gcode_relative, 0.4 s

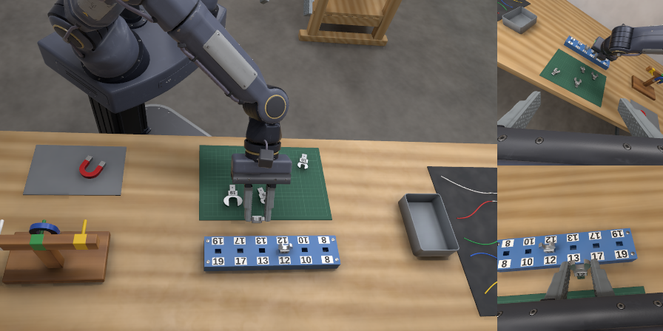R 596 -278 84, 40 -48 -78, -77 -64 -1, 29. L 383 86 274, 52 -65 -56, -55 -75 36, 110. Camera 714 -632 806, -23 50 -83, 80 58 13

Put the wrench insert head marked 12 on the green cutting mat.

T1 G91 G1 X-30.3 Y20.2 Z-4.6 A12.8 B10.6 C1.3 S0.2
